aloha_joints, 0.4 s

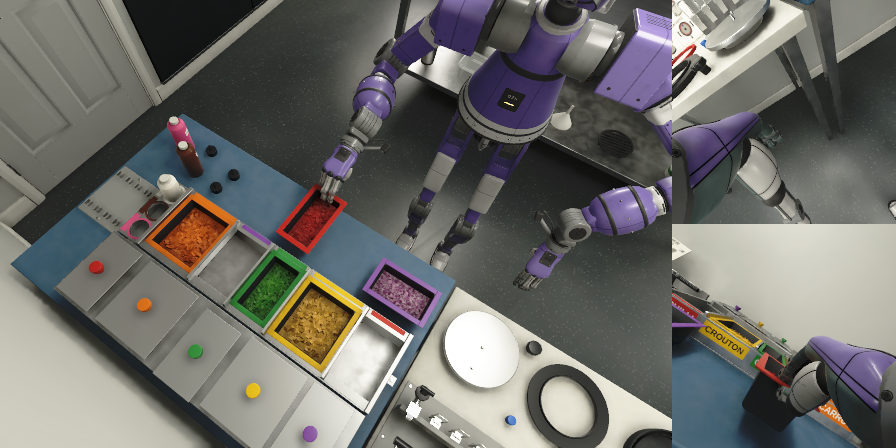R joints -3 33 3 118 4 -33 31, 461 -316 952, 56 -4 -83, 83 -6 56, 0, tips 17 47 120, 23 58 124, 6 57 124, -10 42 56. L joints 30 66 -73 109 15 -44 72, 273 279 750, -25 0 -97, -97 1 25, 96, tips 15 12 123, 21 -106 124, 4 -106 125, -13 -107 122. Torso joints 518. Base. Camera 955 -60 1894, -41 -19 -89, -48 88 3
[0.515, 1.151, -1.268, 1.908, 0.256, -0.774, 1.259, 1.00, 0.015, 0.012, 0.123, 0.021, -0.106, 0.124, 0.004, -0.106, 0.125, -0.013, -0.107, 0.122, -0.058, 0.576, 0.056, 2.058, 0.062, -0.574, 0.545, 0.00, 0.017, 0.047, 0.120, 0.023, 0.058, 0.124, 0.006, 0.057, 0.124, -0.010, 0.042, 0.056, 0.518, 0.000, 0.000, 0.000]

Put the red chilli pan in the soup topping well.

[0.514, 1.148, -1.270, 1.902, 0.257, -0.771, 1.257, 1.00, 0.015, 0.012, 0.123, 0.021, -0.106, 0.124, 0.004, -0.106, 0.125, -0.013, -0.107, 0.122, 0.167, 0.624, -0.042, 2.192, 0.097, -0.891, 0.573, 0.00, 0.024, 0.088, 0.087, 0.018, 0.030, 0.109, 0.004, 0.031, 0.106, -0.010, 0.043, 0.056, 0.519, 0.000, 0.000, 0.000]
